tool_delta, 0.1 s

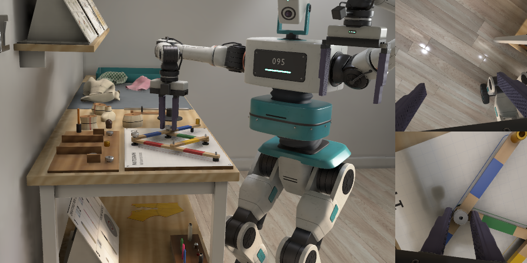R -93 397 1653, 0 100 0, 95 0 -32, 34. L 380 179 1142, 0 100 0, -76 0 65, 128. Base. Camera 452, 1 24 97, 100 -3 0

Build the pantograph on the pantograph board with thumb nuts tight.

R500500500500500500466 B500500500
